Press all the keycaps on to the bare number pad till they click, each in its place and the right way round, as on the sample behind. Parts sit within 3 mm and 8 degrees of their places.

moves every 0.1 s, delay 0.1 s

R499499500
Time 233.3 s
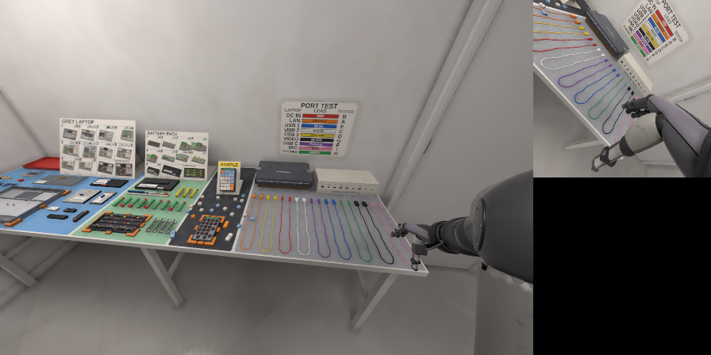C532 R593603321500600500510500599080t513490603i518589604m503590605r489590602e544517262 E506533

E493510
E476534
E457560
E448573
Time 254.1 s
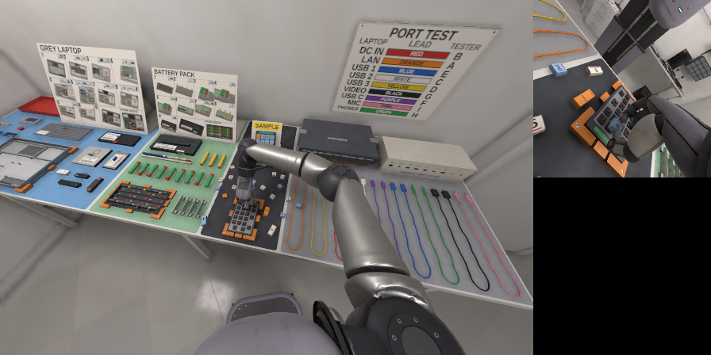C552 R483638329500600500479500402006t514524591i515550592m505537556r492535550e541580308 E492552

R499505499
R500504499
hold
hold
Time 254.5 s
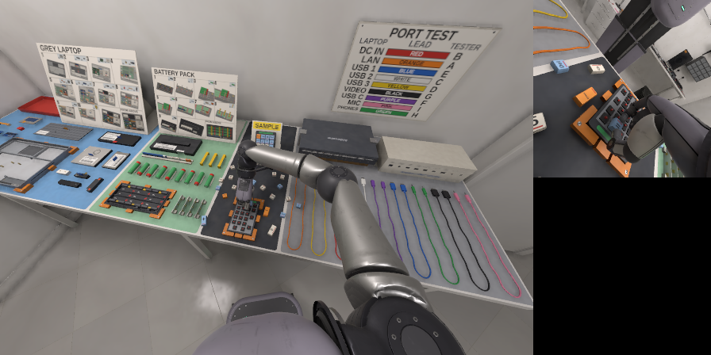C552 R483640329500600500480500402006t514524591i515550592m505537556r492535550e540581308 E492552

hold
hold
hold
hold
hold
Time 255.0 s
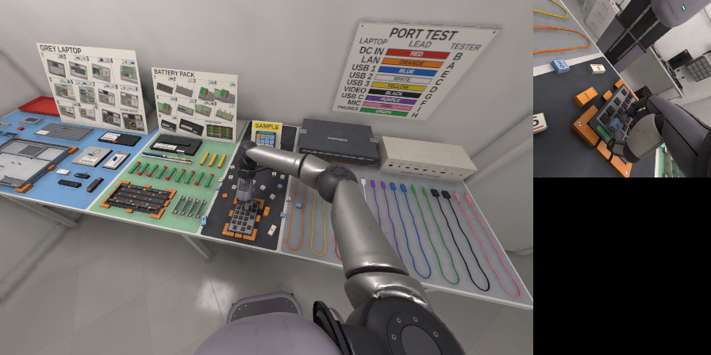C552 R483640329500600500480500402006t514525591i515550592m505537556r492535550e540581308 E492552

hold
R500500500t500502499i500498499
R500500499501500500500t501500500i500500501
R500496499504500499500t500498500i500502500e505499500
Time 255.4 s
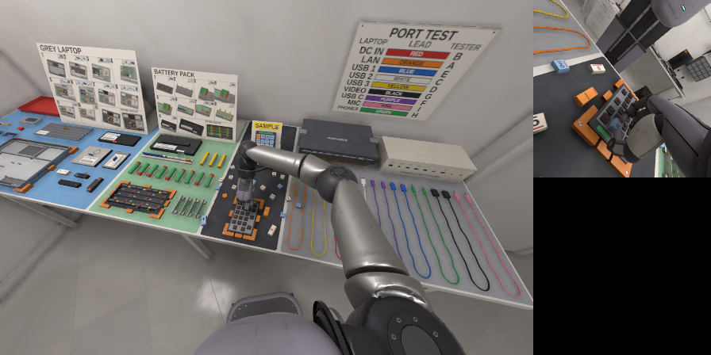C552 R483641329500600500480500402006t514525591i515550592m505537556r492535550e540581308 E492552

R500491499508500498500t500497500i500503500e508495501
R499489505511500498500t499495500i499504499
R498492511512500498500t499497500i499506500m500500502r500500502
R498496510508500498500t500499500m500500504r500499504
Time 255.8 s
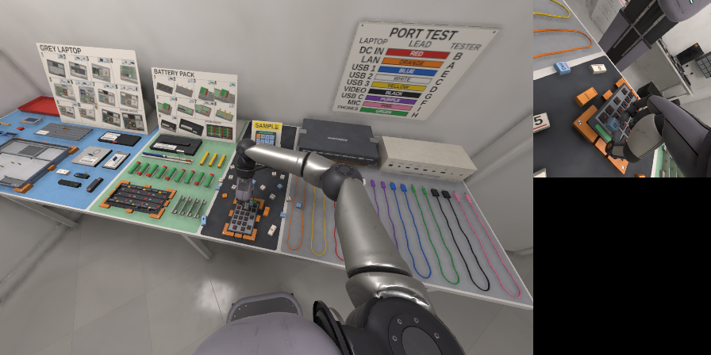C552 R483638331502599510480510403012t514521591i515554592m505537556r492535550e542579308 E492552

Rm500500505r500499504
R499499501m500500504r500499503
Rr500500502
hold
R500499500m500500501
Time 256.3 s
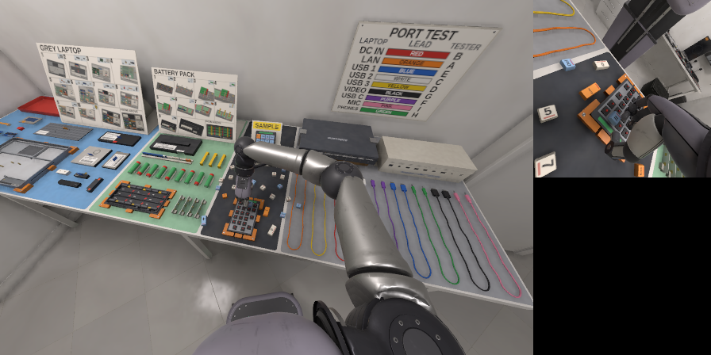C552 R483637333504599515480516403014t514521591i514558592m505537561r492534555e542577309 E492552

R502500502
R504501504
R504502503501500501500
R502503501
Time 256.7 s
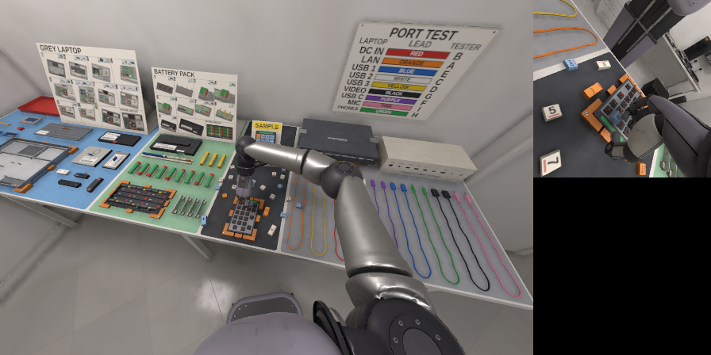C552 R484638334503599515480516403014t514521591i514558592m505537562r492534555e542577309 E492552

R500504500
R499505499
R499506499
R500507499
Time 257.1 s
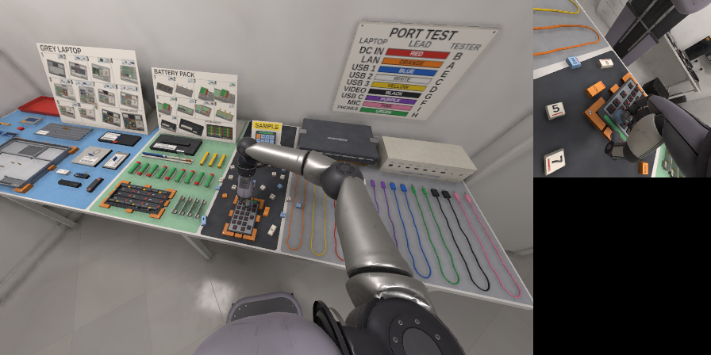C552 R484639335502599516480516403014t514521591i515557591m505537562r492534555e542578309 E492552

R500509500
R500510500500500499500i499502502
Ri499503503
Ri499504504
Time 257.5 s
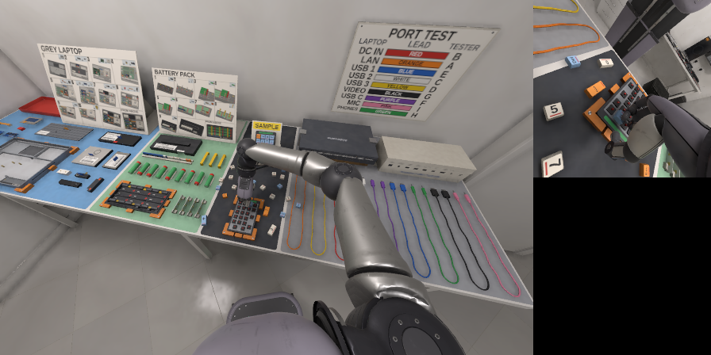C552 R484640335503599515480515403012t514521591i515555589m505537562r492534555e542579309 E492552

Ri499505505
Ri498506505
Ri498507505
R501506502i498508506
R501499502499500500500i498509506
R500492502496500501500i498509506
R500486501491500502500i498508504
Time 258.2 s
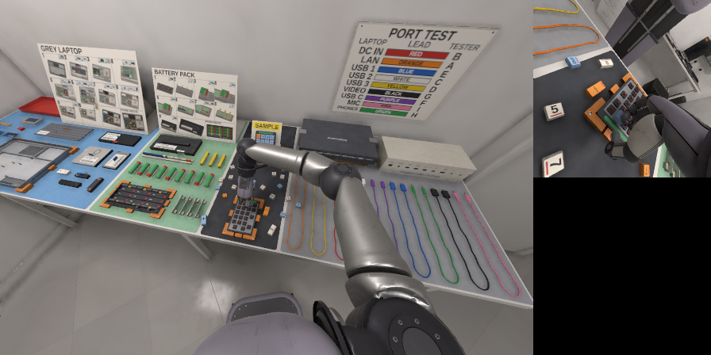C552 R484639335503599515480515403013t514521591i514556591m505537562r492534555e541578309 E492552

R500483502487501503500i499506502
R504486507490507502500i500498498
R510495515495516501500i501495497
R520506530499530500500i501495497e514508498
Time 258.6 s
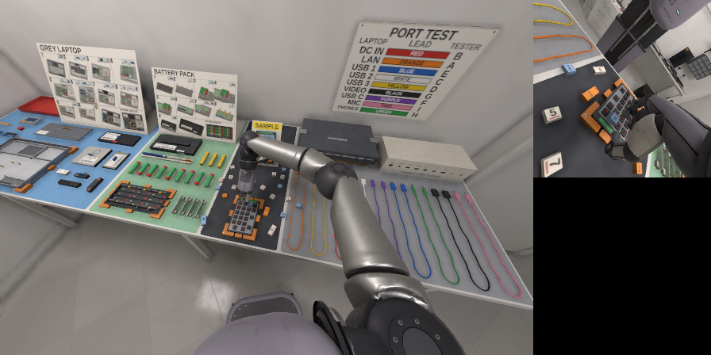C552 R484635335500600502478502403017t514520591i513564595m505537562r492534555e539578309 E492552

R528514540500540500500
R526517537500537500500
R518517526500527500500i500499500
R508514513501514500500
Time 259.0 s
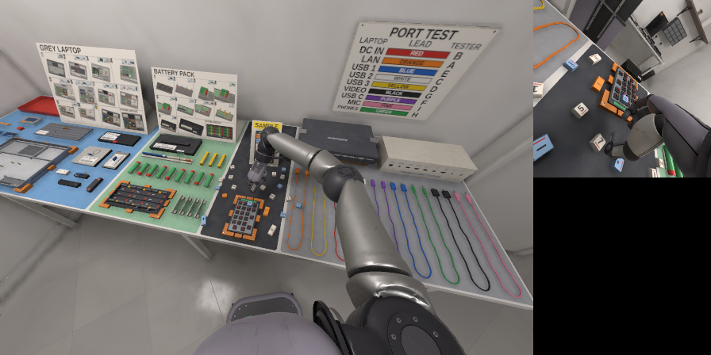C552 R493638347500600500440500420015t514521591i514559592m505537562r492534555e544581308 E492552

R503512504
R500507500
hold
R499500499500500500500
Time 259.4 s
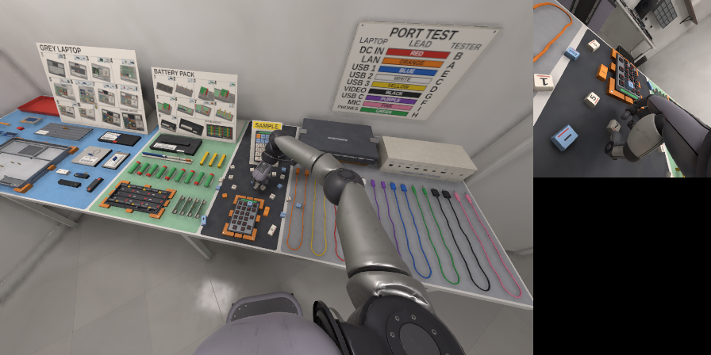C552 R495643351500600500430500428014t514521591i514558592m505537562r492534555e544583307 E492552

hold
hold
R499502499t500504500i500496500
R499505499i500495500
R499506499i501495500
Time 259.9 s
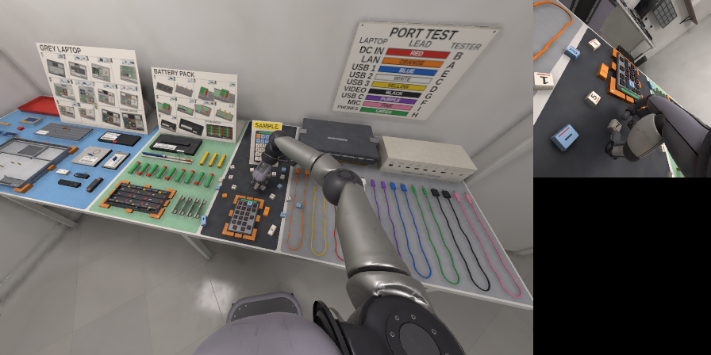C552 R495644351500600500430500428012t514522591i514557592m505537562r492534555e544583307 E492552

Rt500503500i501495500
Ri501495500
Ri500495500
Rt500499499i500499499
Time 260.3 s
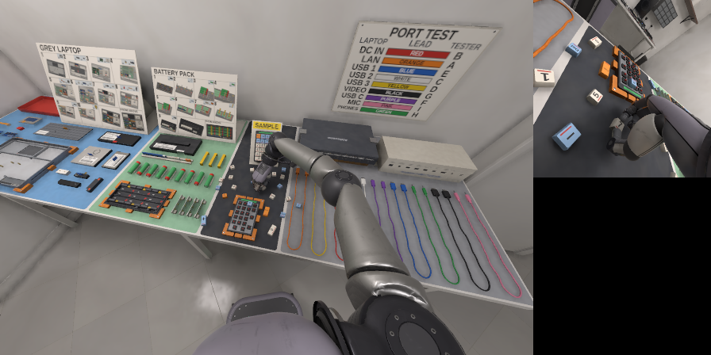C552 R495645351500600500430500428006t514525591i515551592m505537562r492534555e543584307 E492552

R499499499t500501498i500497498m500500498r500500499
R500494499m500500497r500500497
R499486499500501500500t501504499i501496499
R498476497500506500500m500500497
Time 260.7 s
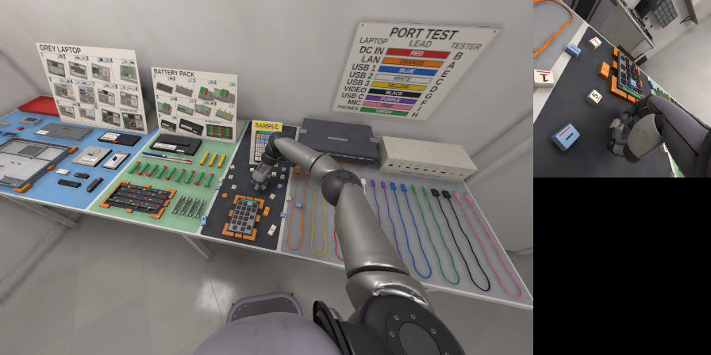C552 R495644351500600500430500428006t514525590i515551592m505537560r492534553e543584307 E492552

R496470494500513500500r500500498
R493475489500525500500m500500497r500500498e540491494
R489483485500536501500
R486492481500547501500
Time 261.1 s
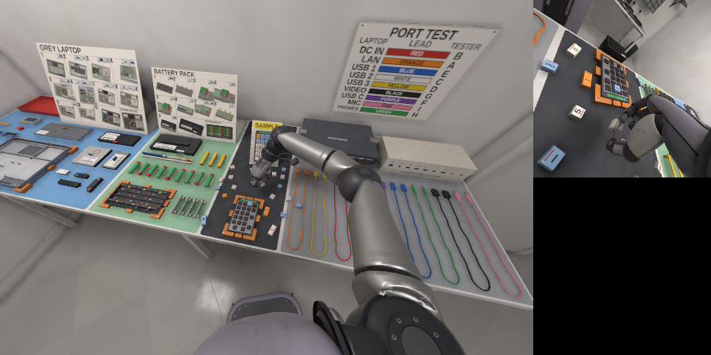C552 R493635349501600500417501444006t515524591i516550592m505537557r492534551e552579307 E492552

R484496478500553501500i500497498r500501499
R484498478500550501500
R485498481500544501500e519469493
R487499483499540501500e505461498
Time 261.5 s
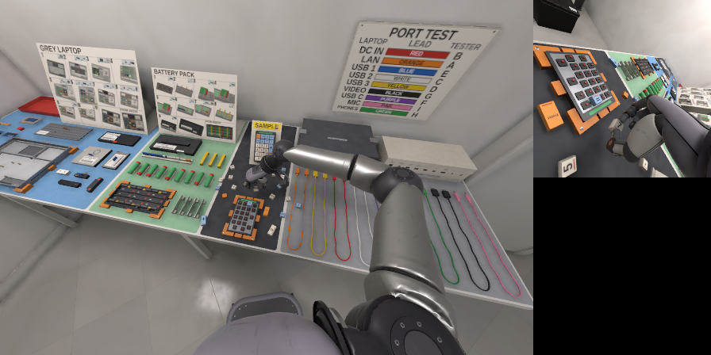C552 R488634342501600501400501503006t515525591i515550592m505537556r492535550e568574302 E492552

R488499485499537501500
R489500485499535501500
R490499485499534501500
R488499484500537501500
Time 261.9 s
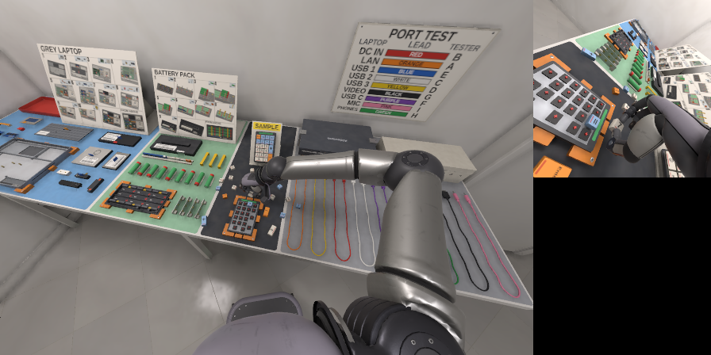C552 R484635337501600500412501547006t515525591i515550592m505537556r492535550e569562302 E492552

R486499483500544500500
R483499482501551501500e474516512
R482498481501556501500e461518515
R482498480502556501500e451518516
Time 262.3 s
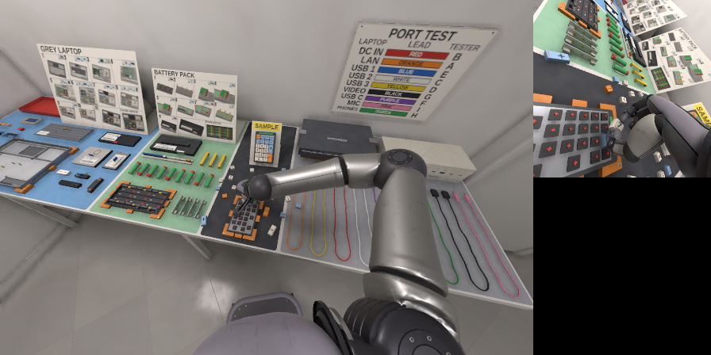C552 R479635330500600499450501587006t515525591i515550592m505537556r492535550e563563304 E492552

R484498480501552500500
R486500483501544500500
R490506487500532499500
R494508491500520499500
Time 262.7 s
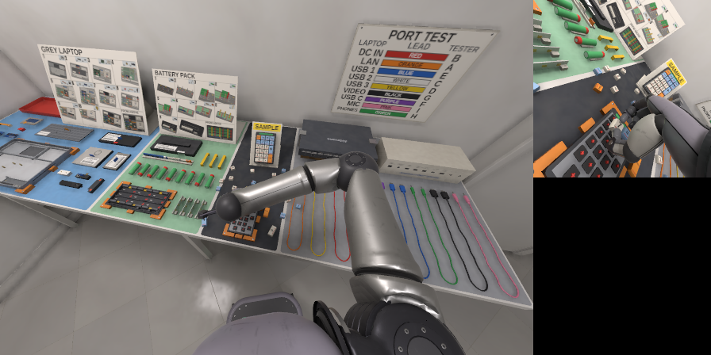C552 R474636324499600500509500600006t515525591i515550592m505537556r492535550e547570309 E492552

R497507495500510500500
R499503498500504500500
hold
hold
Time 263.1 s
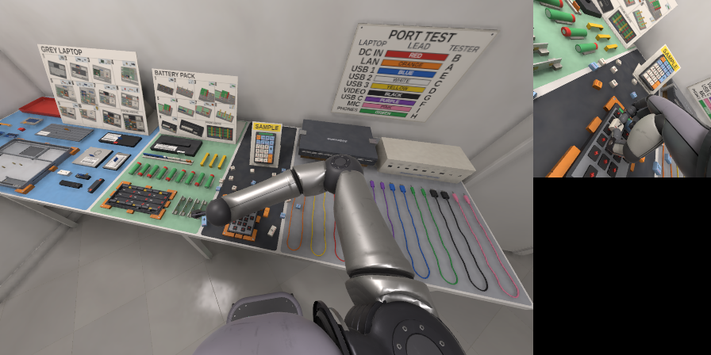C552 R473638322499600500522500597006t515525591i515550592m505537556r492535550e540573309 E492552

R500503500500498499500
R500506500500496499500
R500508500
R501507500
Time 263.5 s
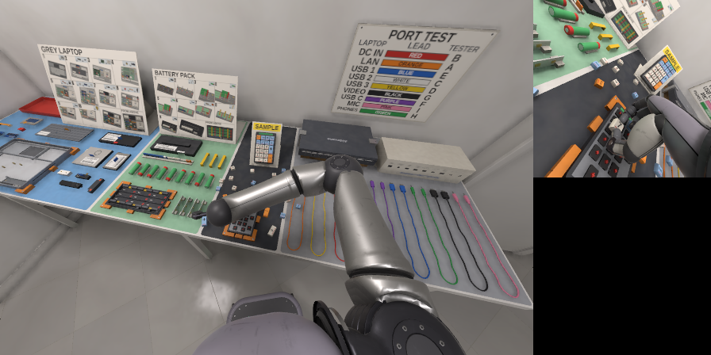C552 R473640322500600500519500598006t515525591i515550592m505537556r492535550e540573309 E492552

R500505499
R500504499
hold
hold
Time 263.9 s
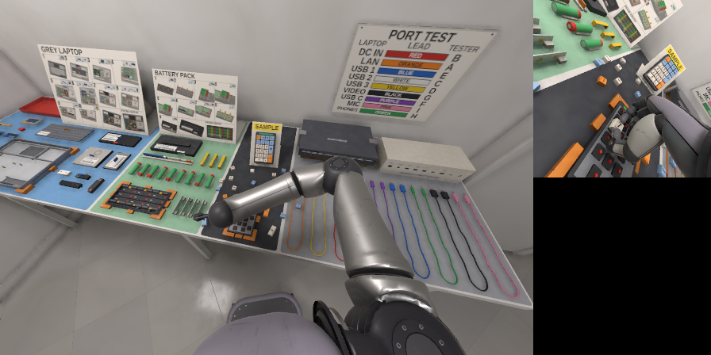C552 R473642322501600500519500598006t515525591i515551592m505537556r492535550e540574309 E492552

hold
R499500500t500503499
Rt500501500i500499500
R500496500496500501500t500499500i500501500
R500491499492500502500t500498500i500502500
R501489494489500503500t500496501i500504500
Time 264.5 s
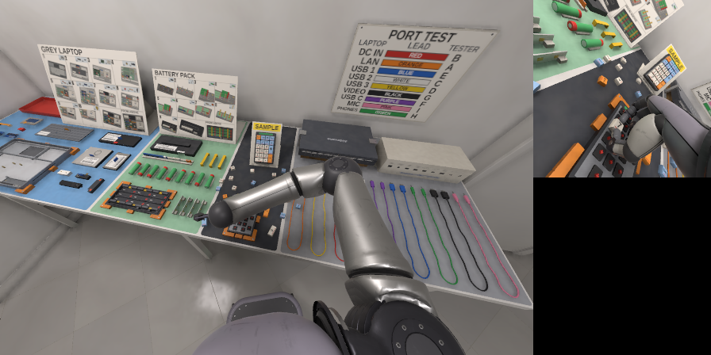C552 R473642323500600499519501598007t515524591i515551592m505537556r492535550e540574309 E492552

R502492488488500502500t499495500i499506500
R502495488t499498500m500500503r500499503
Rm500500505r500499504
R500499498499500500500t500501499m500500505r500499504
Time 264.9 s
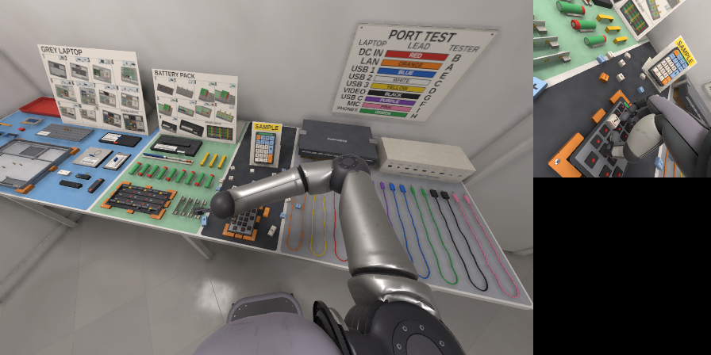C552 R474639319497599486519515597014t514520591i514556592m505537557r492535550e544572309 E492552

Rr500500503
Rm500500502
R499500498
R496501495
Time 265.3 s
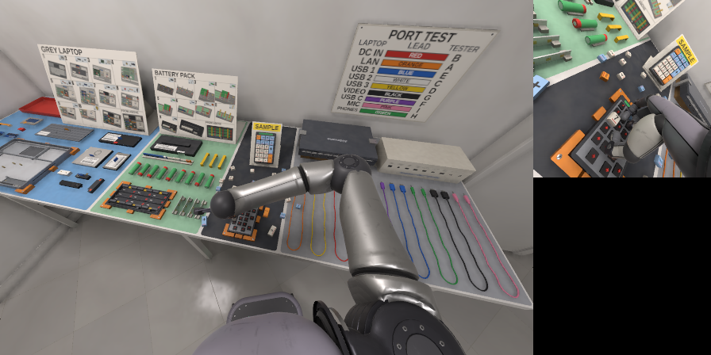C552 R474639319497599485519516597013t514521590i514557592m505537562r492534555e544572309 E492552

R494502493500500501500
R494503494
R497503496
R499504498e500505500
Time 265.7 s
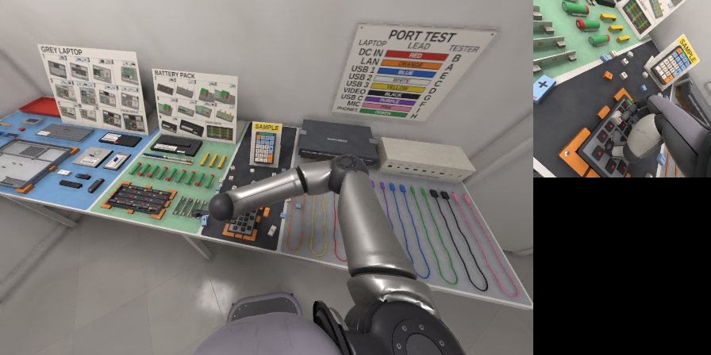C552 R472639317497599485519516597013t514521590i514558592m505537562r492534555e543573309 E492552

R500505499e500508499
R500506500e498507499
R499508499i500501500
R499510499
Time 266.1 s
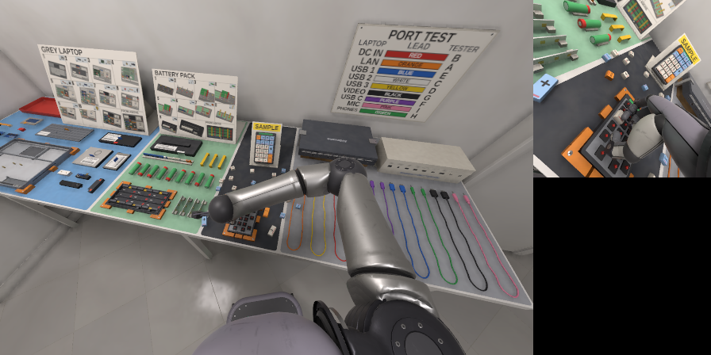C552 R472640317496599485519515597013t514521590i514557591m505537562r492534555e542575309 E492552

R499511498
R500510498i499503503
Ri499504504
Ri499505505
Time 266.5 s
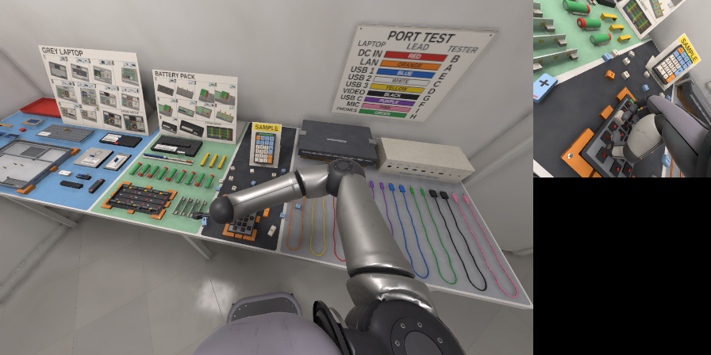C552 R472642318496599486519514597012t514521590i515555588m505537562r492534555e542576309 E492552

Ri499505506
hold
R499507498
R499500497499500498500i498506506
R499492497502500498500i498507506
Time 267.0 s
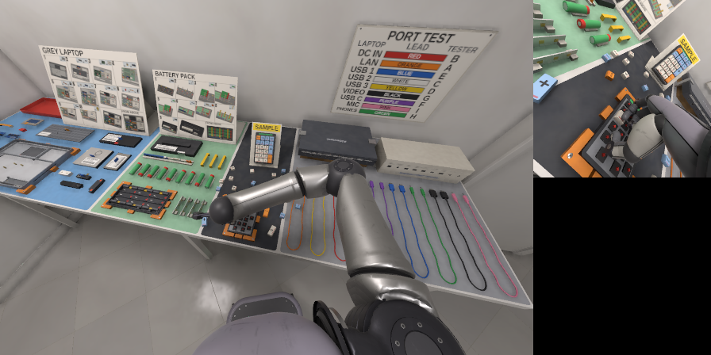C552 R472642318496599487519514597012t514521590i515556589m505537562r492534555e542575309 E492552

R500486497508500497500i498507505
R501483498513500497500
R507487499511500498500i500499498
R516493500505501499500i501496497e511498499
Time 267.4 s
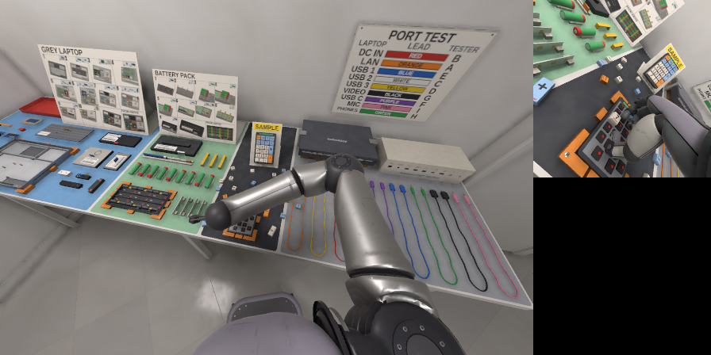C552 R472638317499600495519505598016t514521590i513563595m505537562r492534555e540572309 E492552

R533498503501503500500i501496497
R549500504500504500500
R563500505500505500500e559493488
R569501505500505500500e566494480
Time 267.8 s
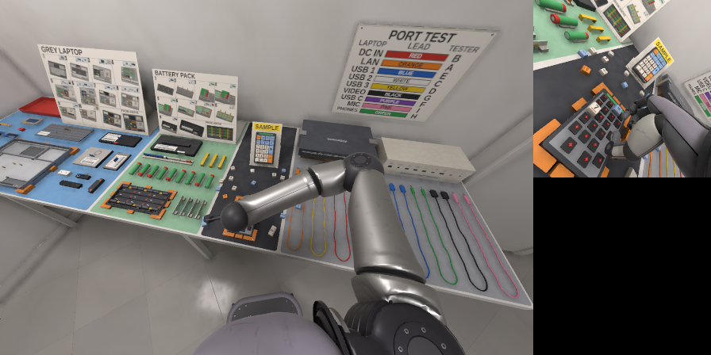C552 R483636318499600500522500598014t514521590i514559592m505537562r492534555e549570308 E492552

R567507504500505499500e563499476
R559514504500505499500
R543518503500504499500
R527517502
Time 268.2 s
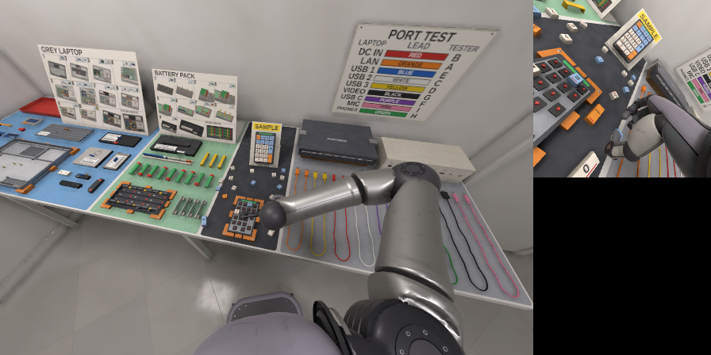C552 R509639320500600500528500596014t514521590i514559592m505537562r492534555e571569300 E492552

R513515500
R504512500
R501508500
hold
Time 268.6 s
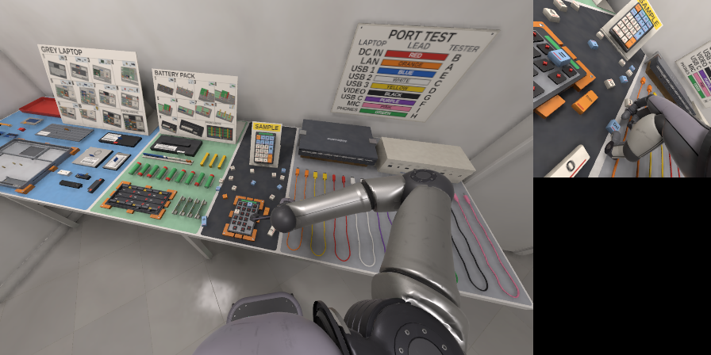C552 R514644320500600500530500596014t514521590i514559592m505537562r492534555e577571297 E492552

hold
hold
hold
R499502499500503500500t500503500i500495500
R498505499500505500500
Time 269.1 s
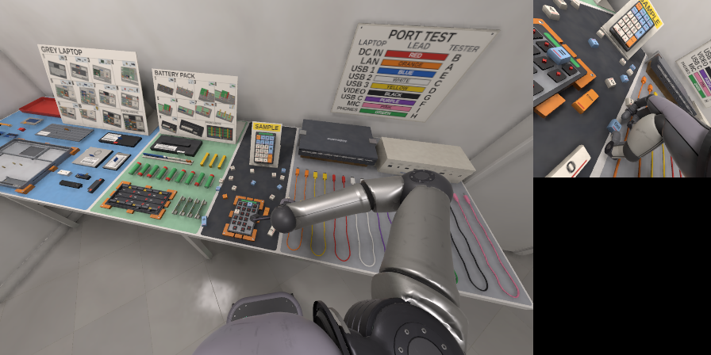C552 R514645321500600500530500595014t514521590i514559592m505537562r492534555e577571297 E492552

R498505500t500503500i501495500
R498503500t500502500i501494500
Rt500502500i501494500
Rt500502500i500494500
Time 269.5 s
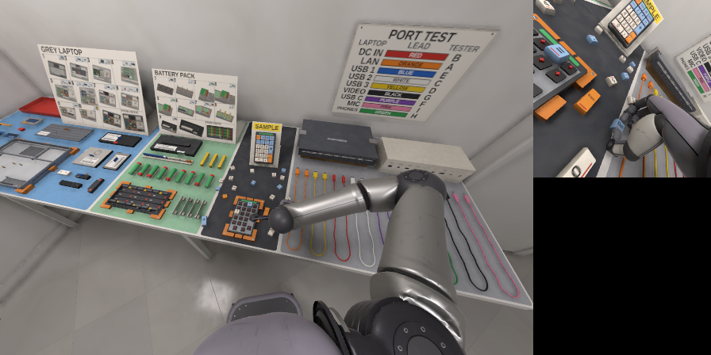C552 R514647321500600500534500594007t514524590i515552592m505537562r492534555e576572298 E492552

R500500499t500499500i500499499
R500499499t500502499i500497498m500500498r500500499
R499494499500498500500m500500497r500500497
R498487500500496500500t501504498i501496498
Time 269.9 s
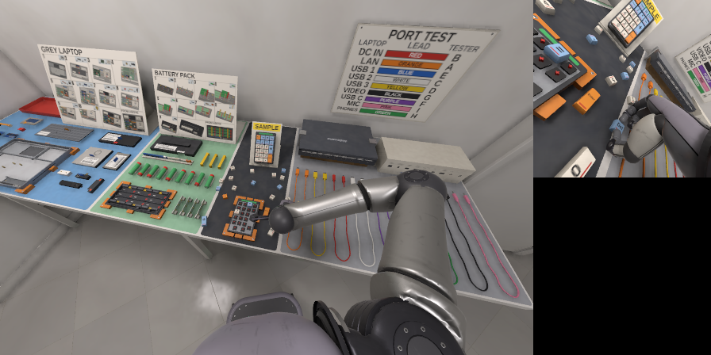C552 R514647320500600500534500594007t514524591i515550592m505537561r492534555e576572298 E492552

R492477502500496500500m500500497
R484471505500497500500r500500498
R469475510500497500500m500500497e479490513
R456483514500496500500e466497519
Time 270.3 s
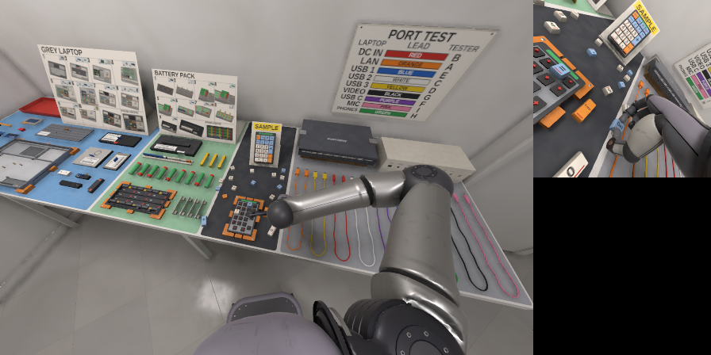C552 R510639322499600500529500596006t515525591i515550592m505537558r492534551e575568298 E492552

R449492516500495500500r500501499
R450497515500495500500
R461504511
R474508507500498500500
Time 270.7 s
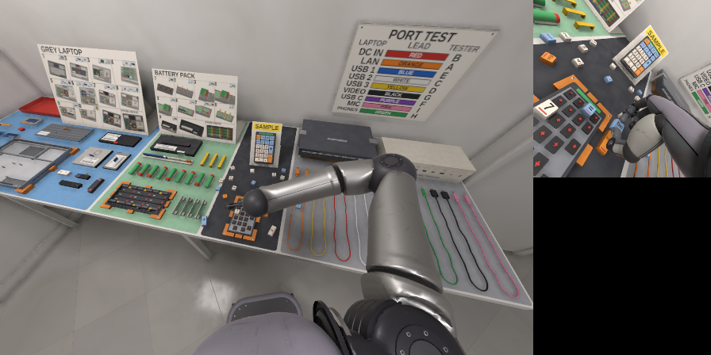C552 R494636327500600500524500597006t515525591i515551592m505537556r492535550e562568305 E492552

R487507503
hold
hold
R499500499
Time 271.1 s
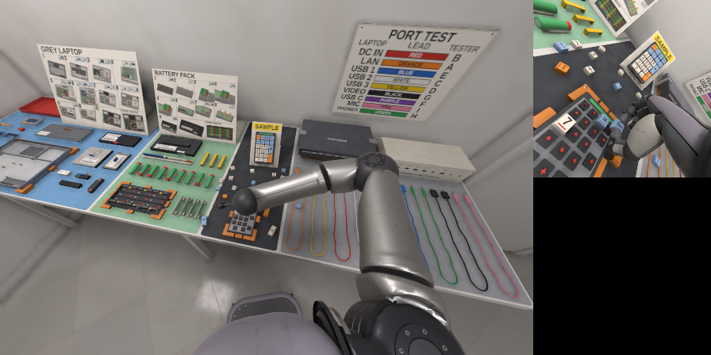C552 R489638329500600499523501597006t515525591i515551592m505537556r492535550e555569307 E492552

hold
R499500500501499500500
R500503500501497500500
R500506499501495500500
R500508499
R499507499
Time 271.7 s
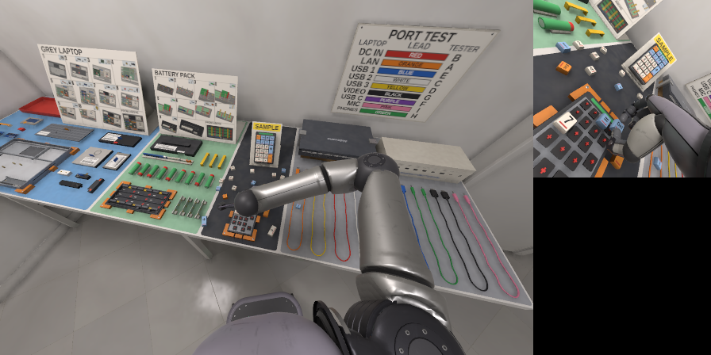C552 R489639329500600500520500598006t515525591i515551592m505537556r492535550e556569307 E492552

R499505500500499500500
R499504499
hold
hold
